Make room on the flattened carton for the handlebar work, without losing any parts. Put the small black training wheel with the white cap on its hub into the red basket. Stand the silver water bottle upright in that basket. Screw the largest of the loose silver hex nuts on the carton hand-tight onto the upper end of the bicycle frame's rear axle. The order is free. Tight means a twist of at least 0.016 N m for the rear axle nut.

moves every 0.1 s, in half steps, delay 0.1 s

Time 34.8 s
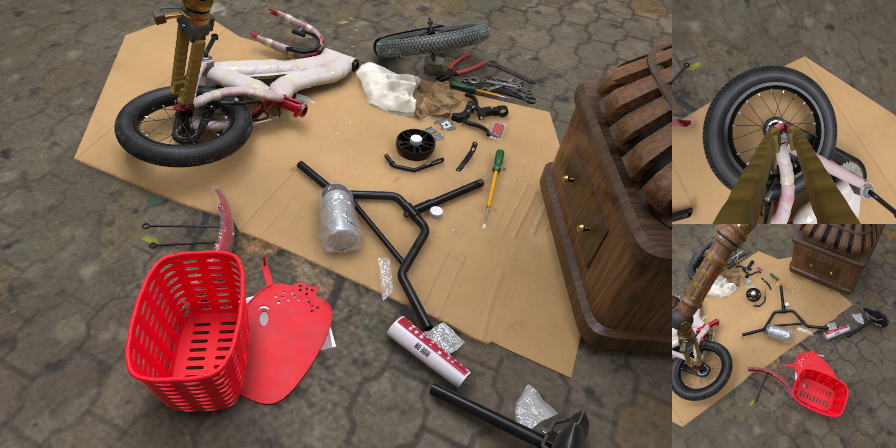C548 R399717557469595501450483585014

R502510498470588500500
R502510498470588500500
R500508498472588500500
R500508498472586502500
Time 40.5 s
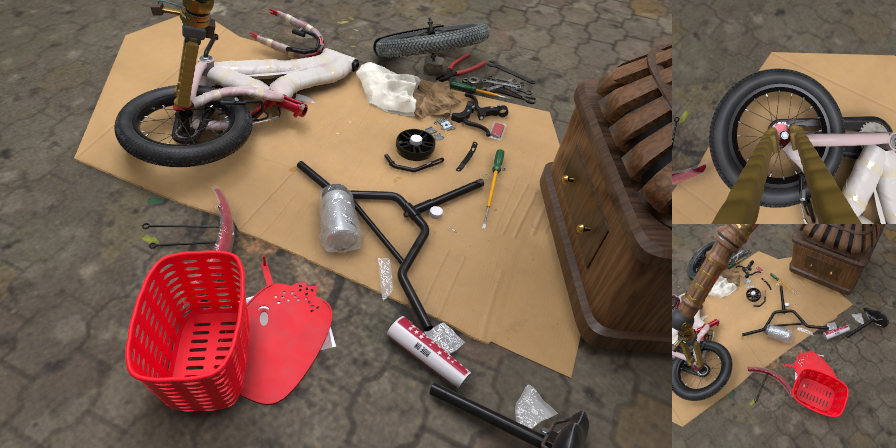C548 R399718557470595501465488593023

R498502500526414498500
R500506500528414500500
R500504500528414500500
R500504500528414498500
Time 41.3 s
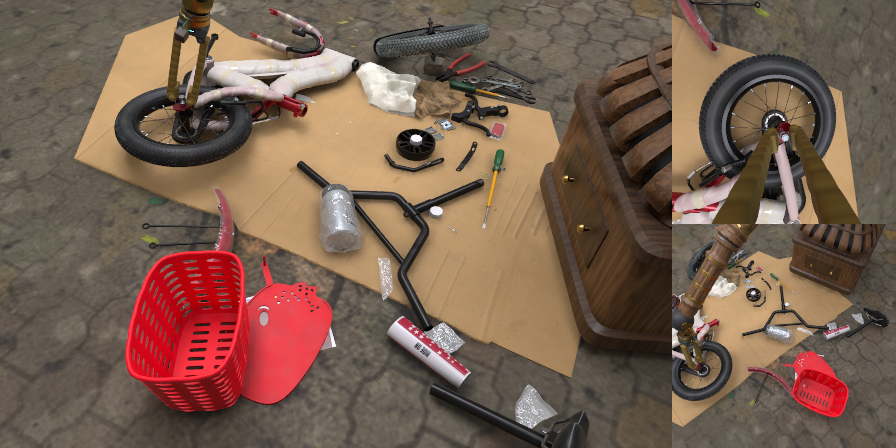C548 R399718557470595500406470486023

R500506502514456499500
hold
R500506500500498500500
hold
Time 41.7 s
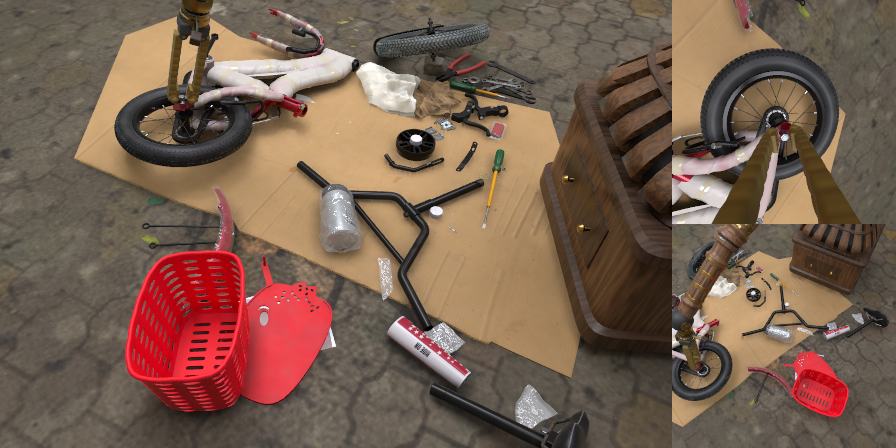C548 R399718557470595500410472466023

hold
R498506500500500500489
hold
hold
hold
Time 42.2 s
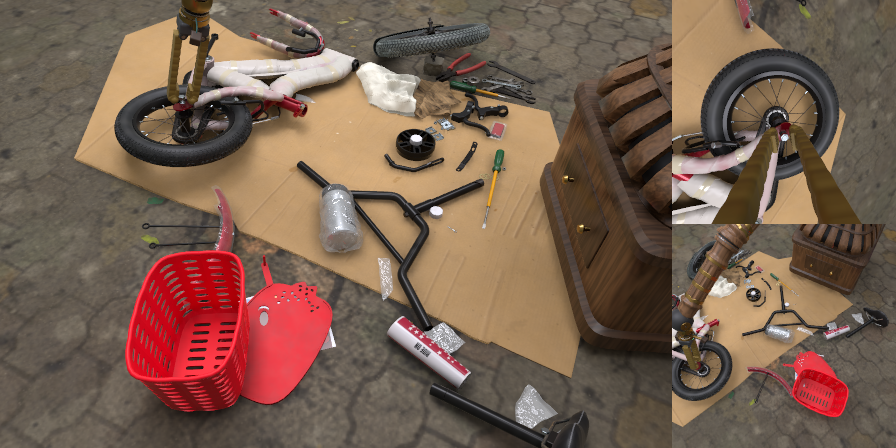C548 R399718557470595501410472465022

hold
hold
hold
hold
hold
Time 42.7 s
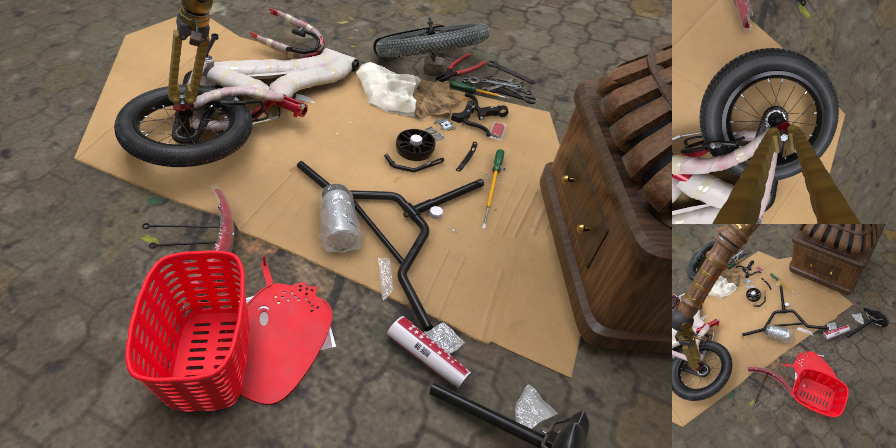C548 R399718557470595501411472465015

hold
R502506500496512502500
R502506500486544501500
R502506500476572500500
R502504500472586500500
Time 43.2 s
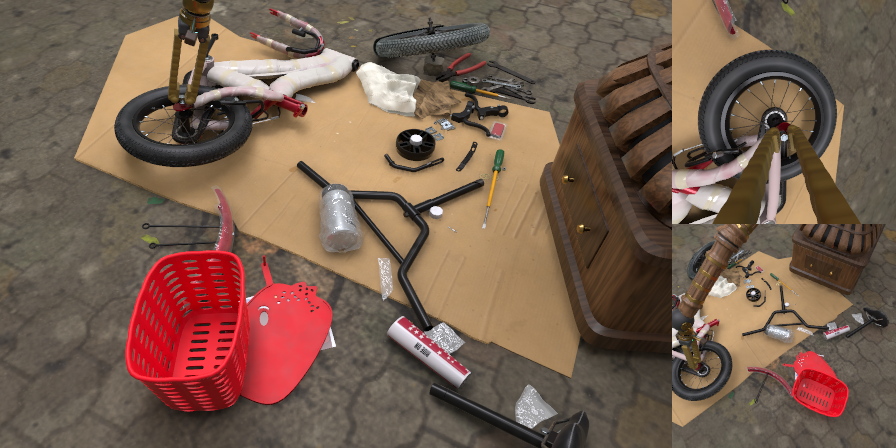C548 R399718557469595501405470494015

R502506500472588502500
R502506500472588502500
R502508500470588500500
R502510500470588500500
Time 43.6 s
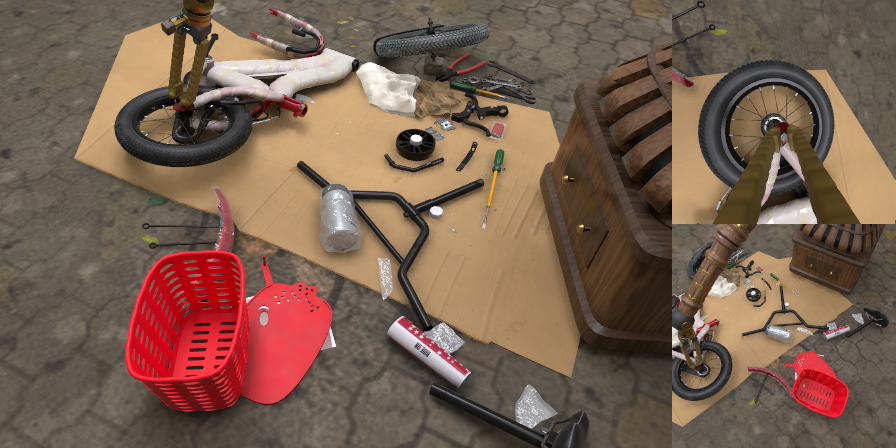C548 R399717557469595501422474557013

R502510500470588500500
R502512500470588500500
R504512498470588500500
R502512498470588500500
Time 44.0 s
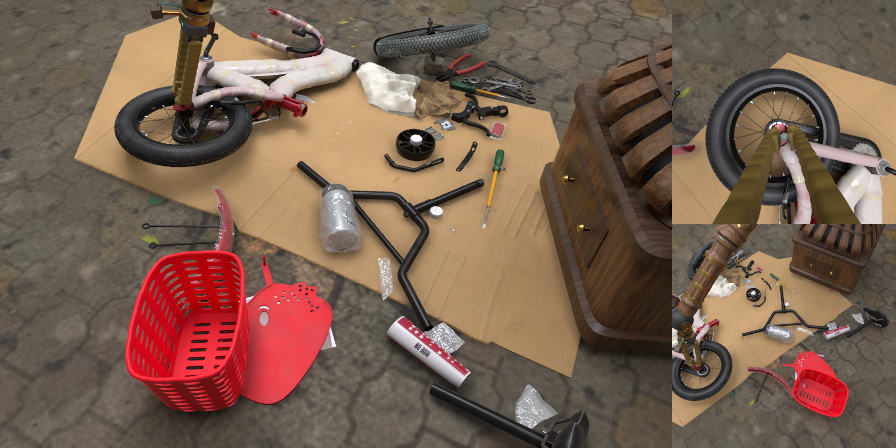C548 R399717557469595501473491596015

R502510496470588500500
R502510496472588502500
R502510496472588502500
R500508496470588500500
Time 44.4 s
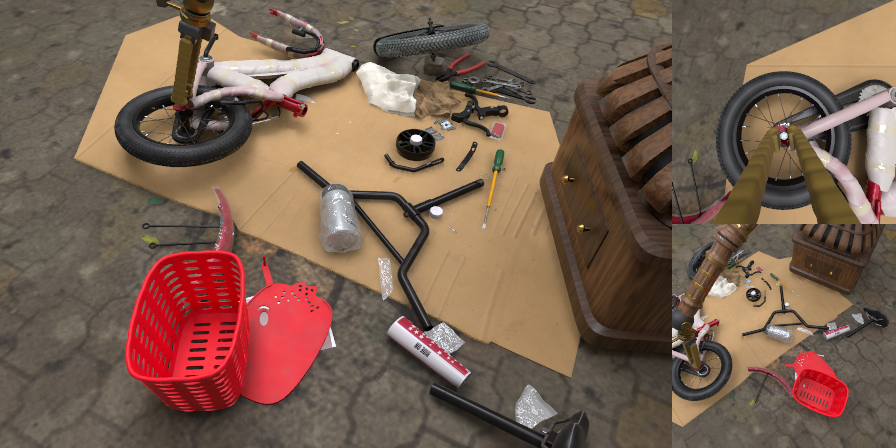C548 R399718557469595501536511593015

R500506498470588500500
R500506498472588502500
R500506498472588502500
R500506498470588502500
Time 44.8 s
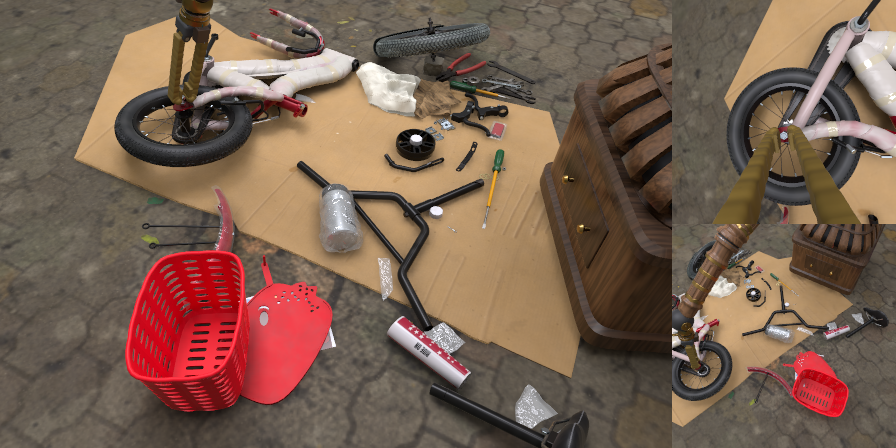C548 R399718557469595501583526549015

R500506500470588502500
R502506500472588502500
R502506500472588502500
R502506500470588502500
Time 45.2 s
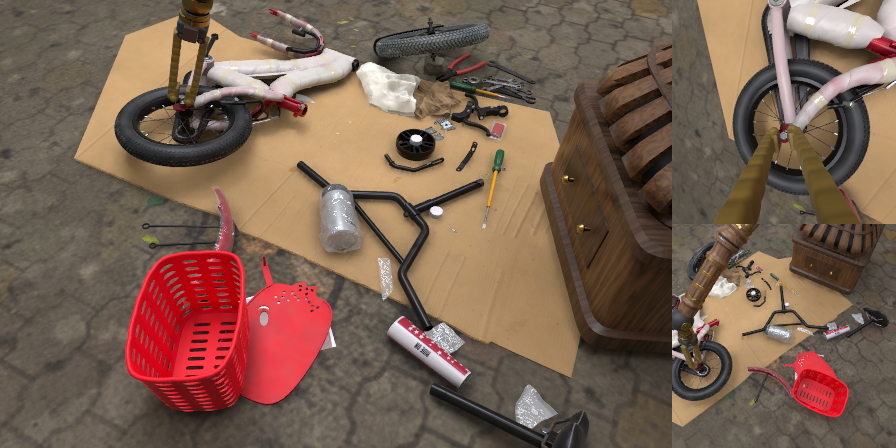C548 R399718557469595501594531485014

R502506500470588502500
R502508500470588500500
R502510500470588500500
R502510500472588500500
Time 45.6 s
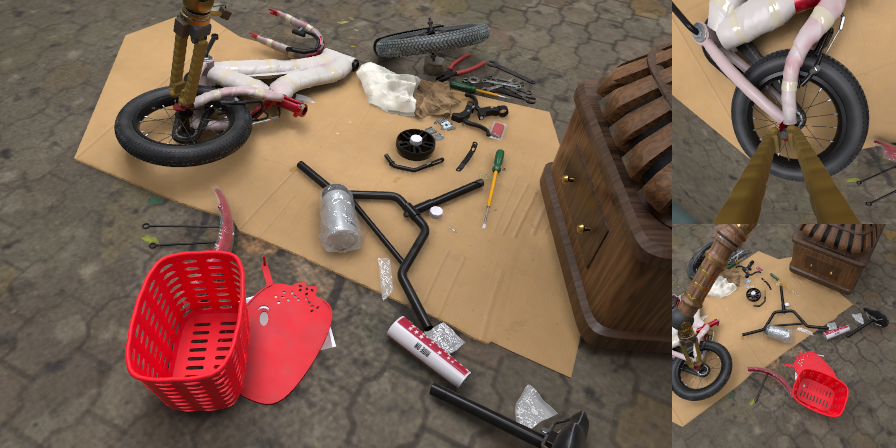C548 R399717557469595500570523432013

R502512498472588500500
R502512498470588500500
R502510498470588500500
R502510496474582500500
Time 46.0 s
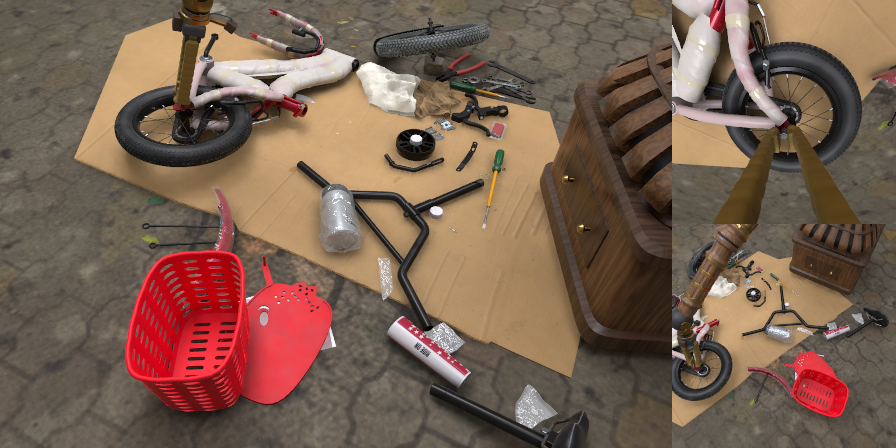C548 R399718557469595500506502400015

R502510496484552501500
hold
hold
hold
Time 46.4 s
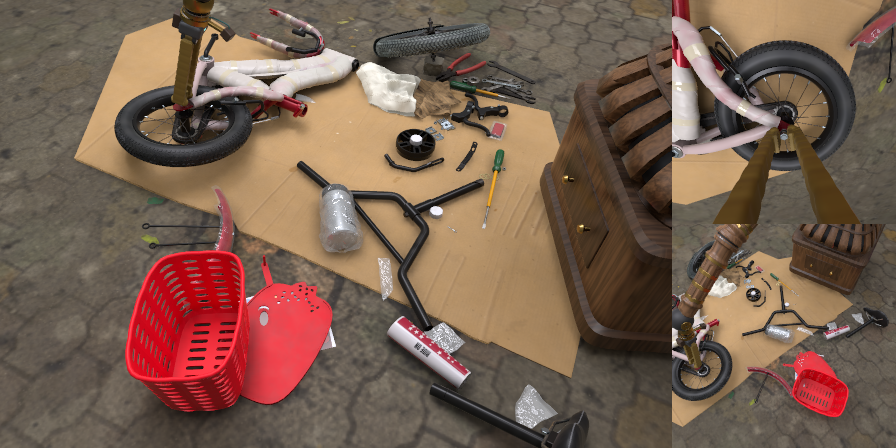C548 R399718557469595501484496401015

R500504500500500500500
hold
hold
hold
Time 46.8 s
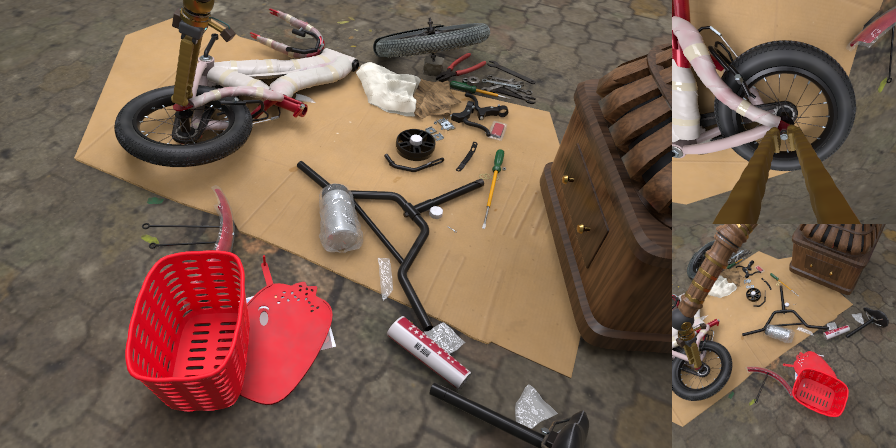C548 R399718557469595501484496401014

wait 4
R500504500500500500510
R500504500500500500509
hold
hold
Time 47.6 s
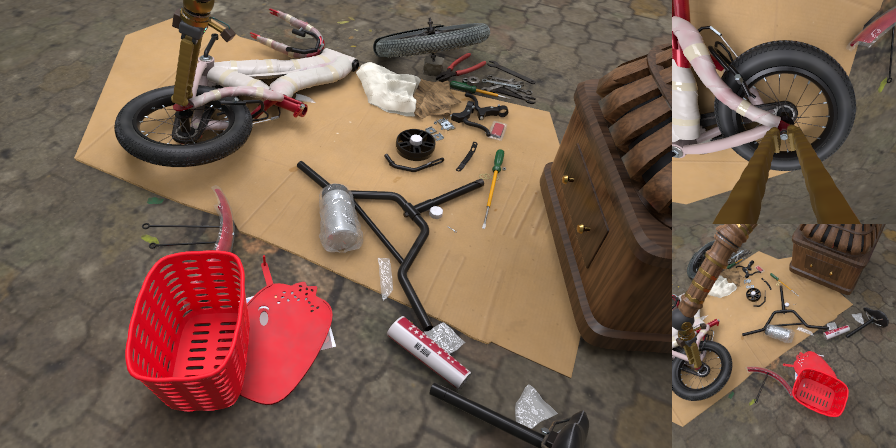C548 R399718557469595501484496401014

hold
hold
hold
hold
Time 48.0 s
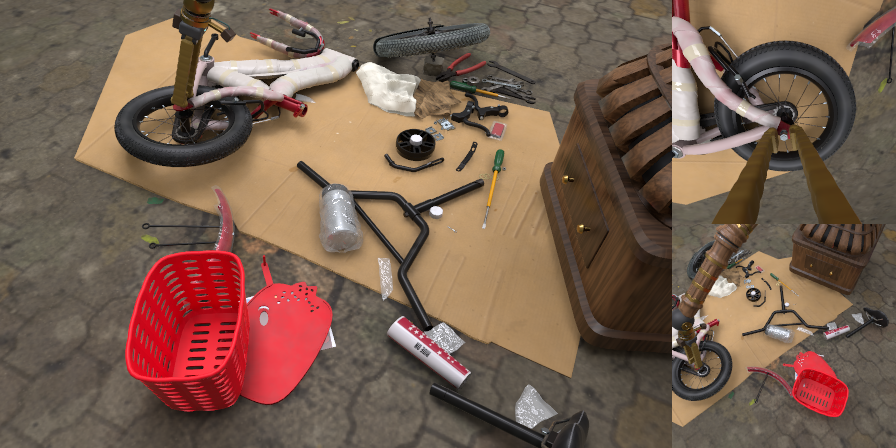C548 R399718557469595501484496401024

R500502500502492500500
R500504500510462499500
R500506498520432498500
R500508498526416498500
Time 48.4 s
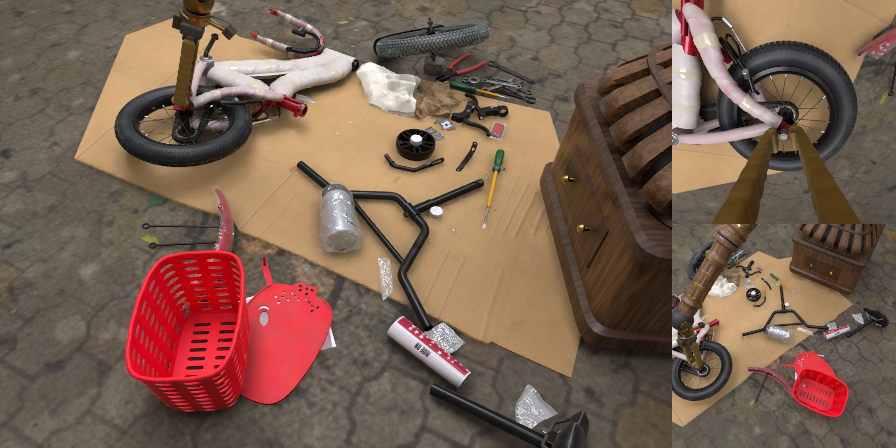C548 R399718557469595500510504401024

R498502500528414498500
R500504500528414498500
R500504500526414498500
R500504500526414498500
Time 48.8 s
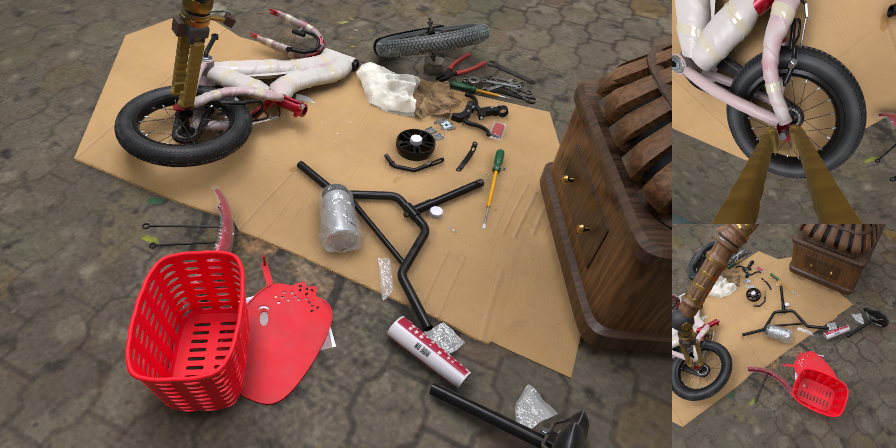C548 R399718557470595501567522429024

R500504500526414500500
R500504500528412500500
R502504504528412498500
R501506508528414498500
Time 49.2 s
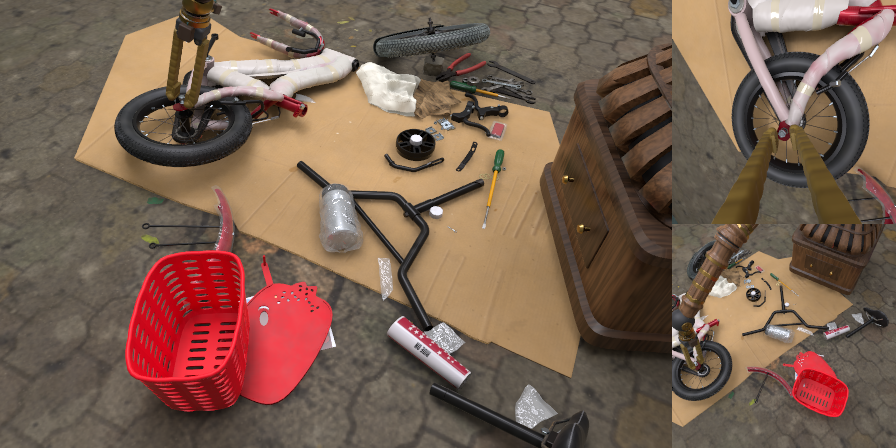C548 R399718556470595500595530488024

R499508510528414500500
R497508508528412500500
R500508502528412498500
R500510500528412498500
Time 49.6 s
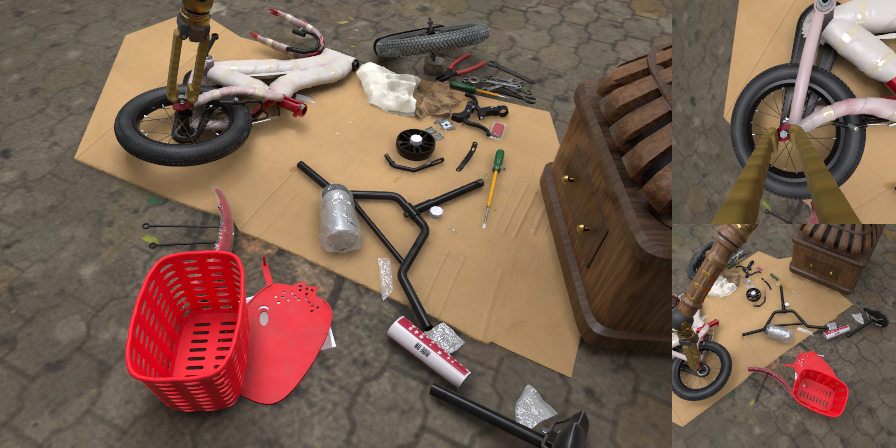C548 R399718557470595500582526552023

R498508502528412500500
R498508502528412500500
R500508500528414500500
R500508500526414500500
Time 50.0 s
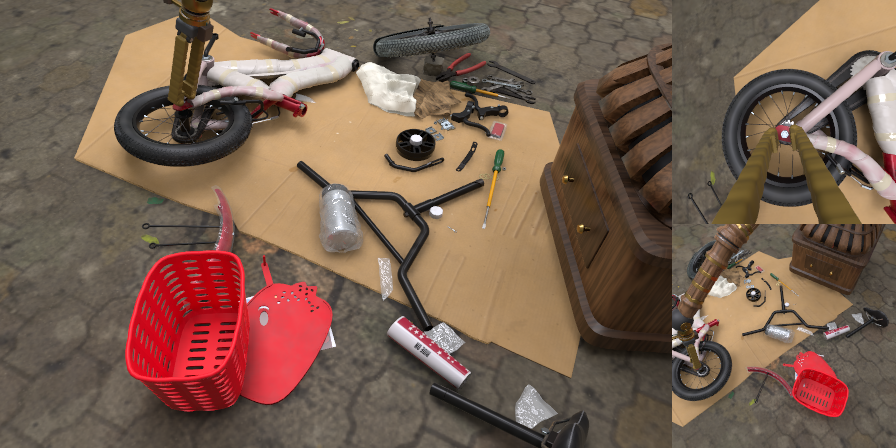C548 R399718557470595501533510594023

R498506500526414500500
R500504500528412498500
R498500500528412498500
R500502500528414500500
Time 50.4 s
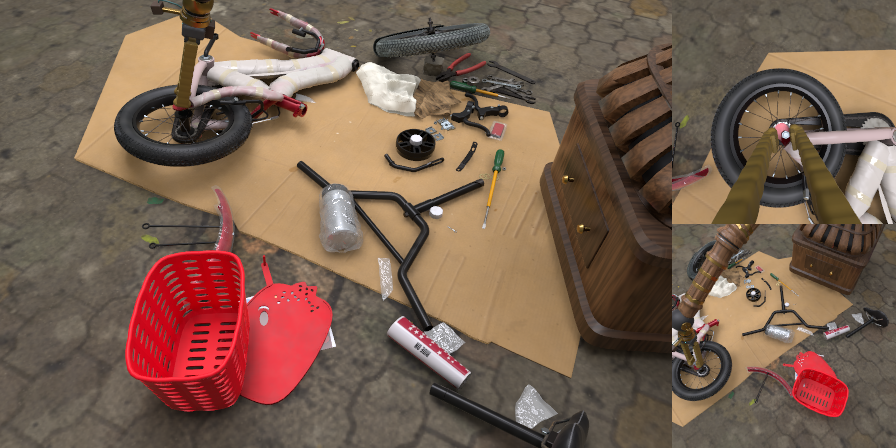C548 R399718557470595501470490595024

R498502500526414500500
R498502500526414498500
R500504498528414498500
R500502498528412500500
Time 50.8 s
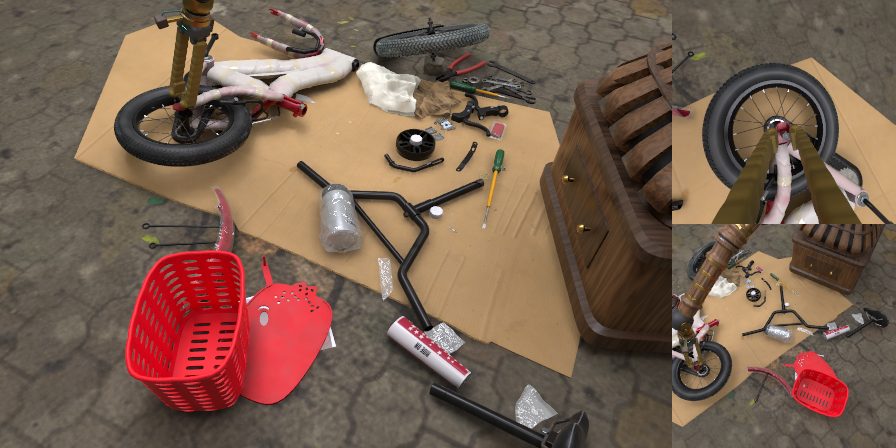C548 R399718557470595500421474555024

R500502500528412498500
R500504504528414498500
R500508504528414500500
R500508506526418500500
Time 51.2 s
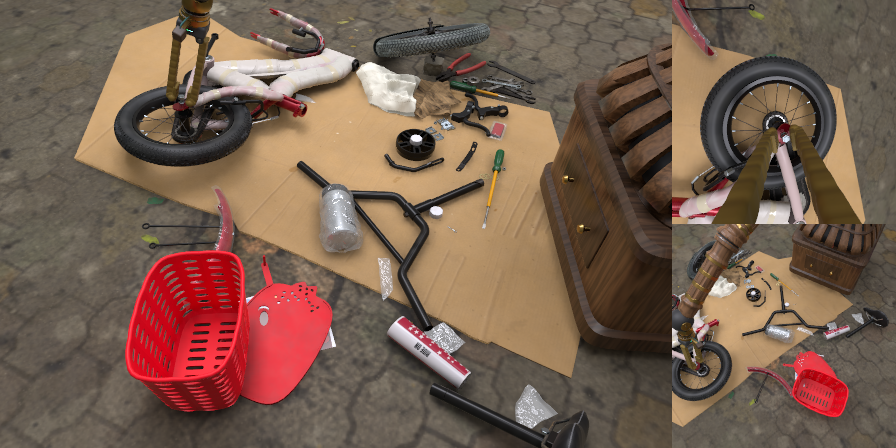C548 R399718557470595500405470491023

R500508502518444499500
hold
hold
hold
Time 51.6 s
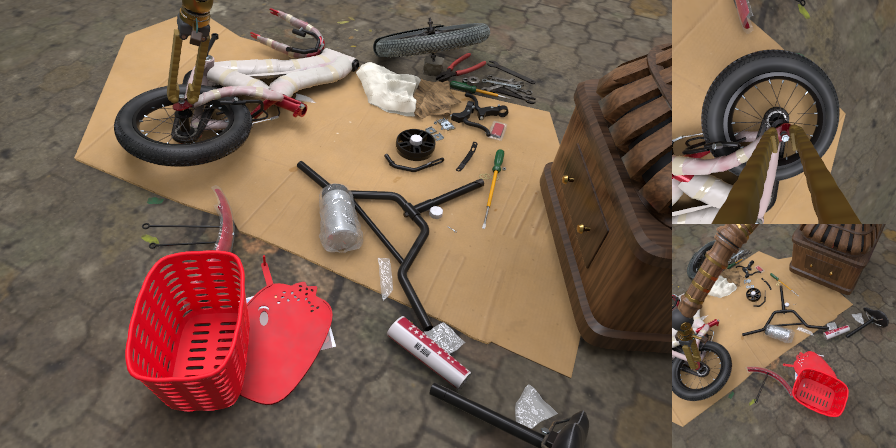C548 R399718557470595501410472466023

R498508500500500502488
hold
hold
hold
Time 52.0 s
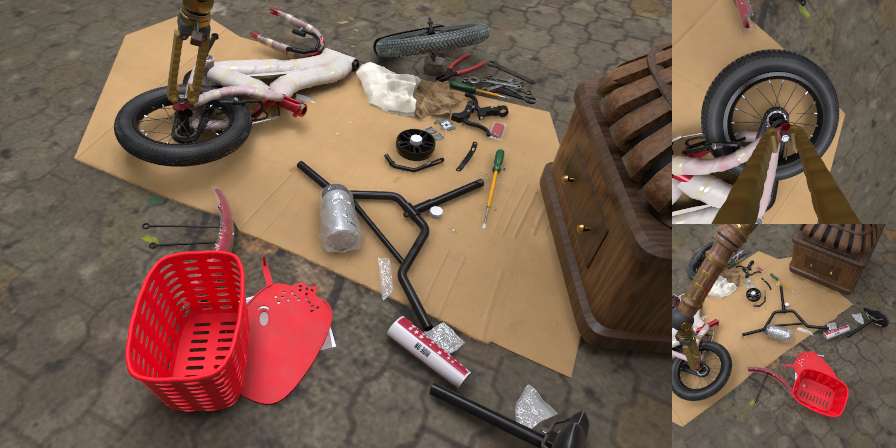C548 R399718557470595501411472465023

hold
hold
R502508500
hold
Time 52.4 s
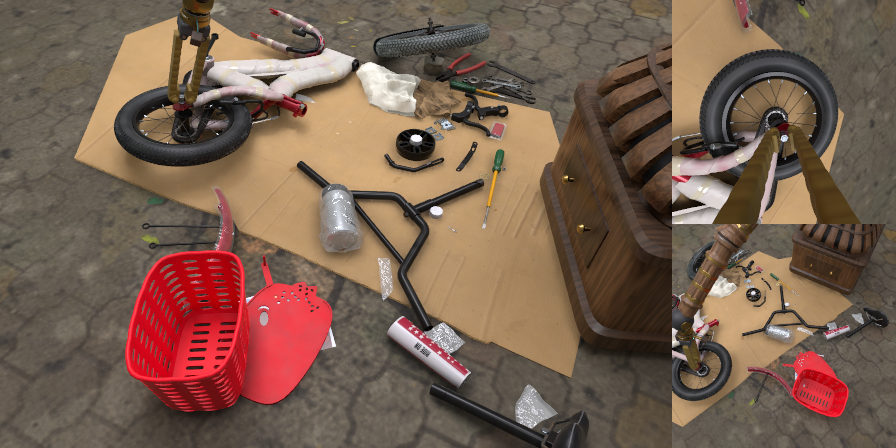C548 R399718557469595501411471465016

hold
hold
R502508500498506498500
R502508500488532499500
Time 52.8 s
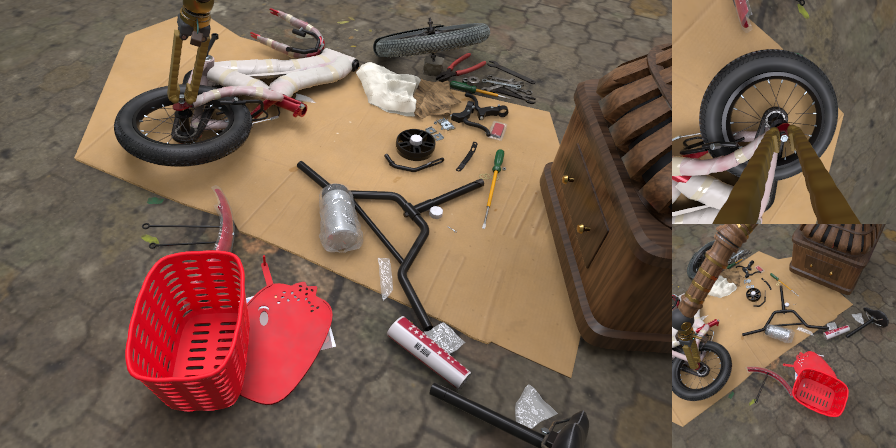C548 R399718557469595501410471467016

R502508500478564500500
R502508500474582500500
R504508500472586500500
R504510500472588500500
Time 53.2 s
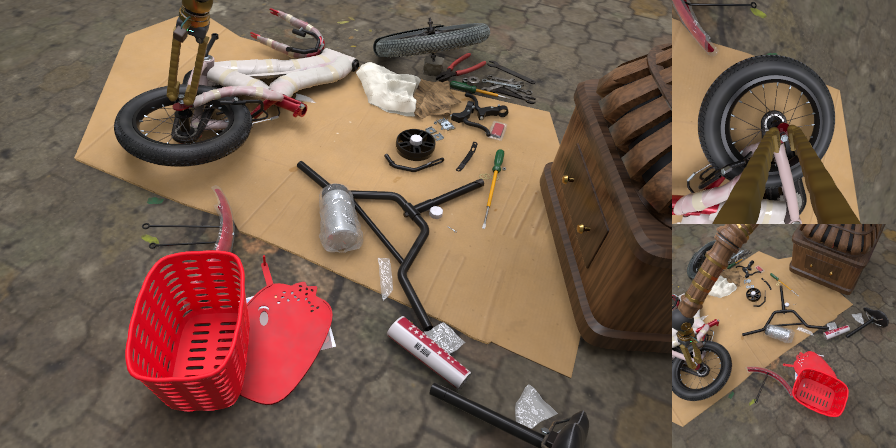C548 R398717557469595501407469521014

R504512500470588500500
R504514498470586500500
R504514498470586500500
R504516498470586498500
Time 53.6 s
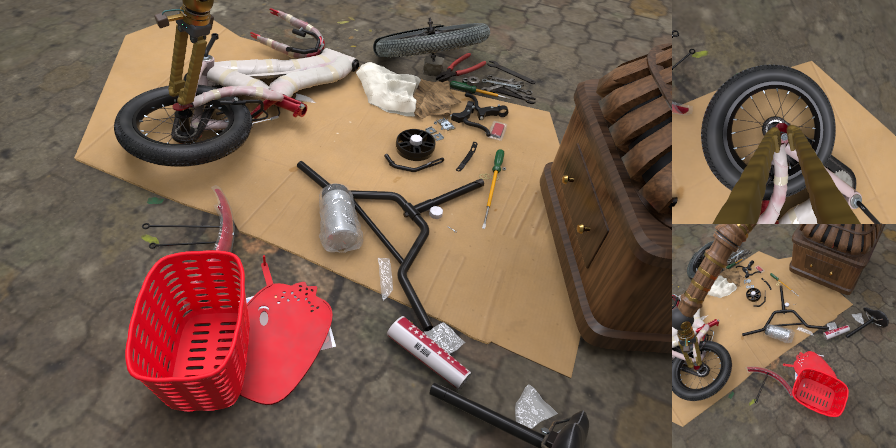C548 R398717557468595501439479576014

R506516496470588498500
R506516496470588500500
R504516494470586500500
R504516494470586500500
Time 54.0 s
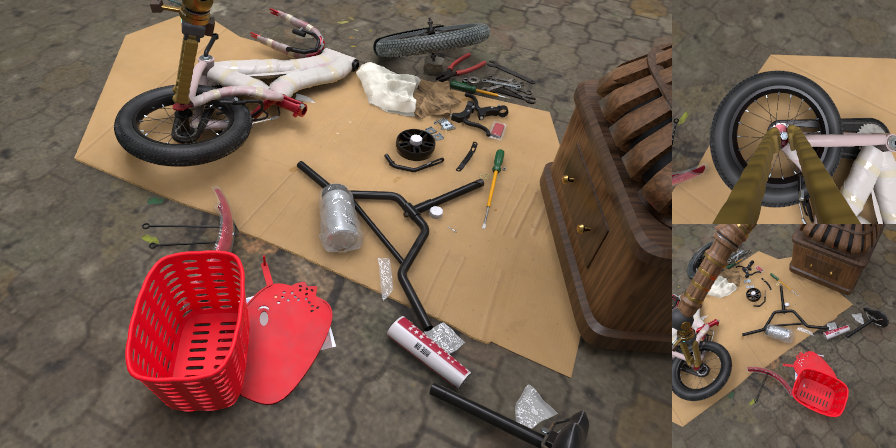C548 R398717558469595501496498600014

R502516494470586500500
R501514492470586502500
R498512494470588502500
R498508496472588502500
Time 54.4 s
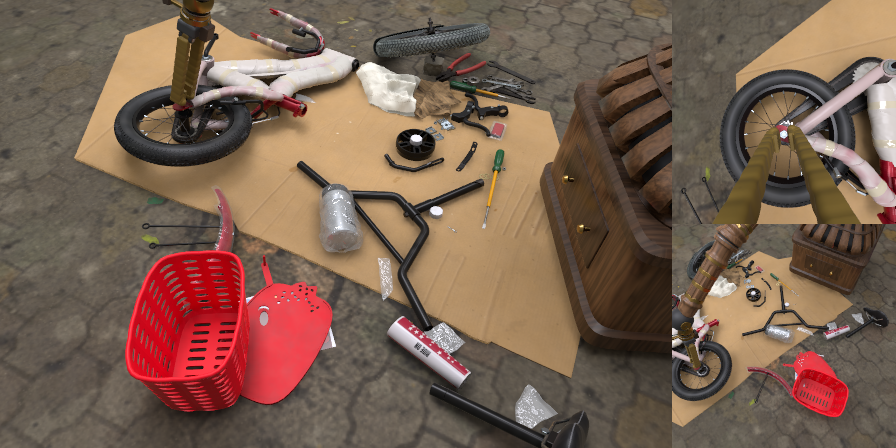C548 R399718557469595501549515586015

R500508496470586502500
R500508498470586502500
R500506500470588502500
R502506500472588500500
